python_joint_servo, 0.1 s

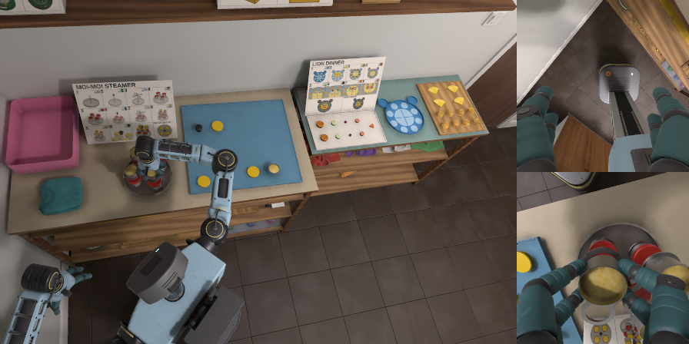R joints 92 68 -85 101 92 -96 0, 471 -339 162, 0 0 -100, 84 55 0, 33, tips 19 -25 130, 19 25 130, -19 25 131, -19 -25 131. L joints 145 53 -105 119 -48 101 -25, 328 178 348, 0 0 -100, 0 -100 0, 112, tips 19 66 131, 19 -66 131, -19 -66 131, -19 66 131. Torso joints 657. Base. Camera -115 73 1607, 14 -43 -89, -82 -55 14
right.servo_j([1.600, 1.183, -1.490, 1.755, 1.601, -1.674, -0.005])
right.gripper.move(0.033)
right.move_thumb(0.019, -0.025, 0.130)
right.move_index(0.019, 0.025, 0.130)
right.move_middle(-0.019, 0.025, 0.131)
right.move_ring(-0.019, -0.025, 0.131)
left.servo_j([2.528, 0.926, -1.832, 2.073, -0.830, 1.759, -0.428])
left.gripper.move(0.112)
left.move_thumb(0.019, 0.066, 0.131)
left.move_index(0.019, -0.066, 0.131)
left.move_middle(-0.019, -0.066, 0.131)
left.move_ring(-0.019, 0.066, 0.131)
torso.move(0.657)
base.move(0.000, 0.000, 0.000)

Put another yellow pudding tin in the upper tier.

right.servo_j([1.589, 1.186, -1.494, 1.757, 1.595, -1.660, -0.006])
right.gripper.move(0.019)
right.move_thumb(0.019, -0.012, 0.126)
right.move_index(0.019, 0.003, 0.123)
right.move_middle(-0.019, 0.002, 0.122)
right.move_ring(-0.019, -0.003, 0.123)
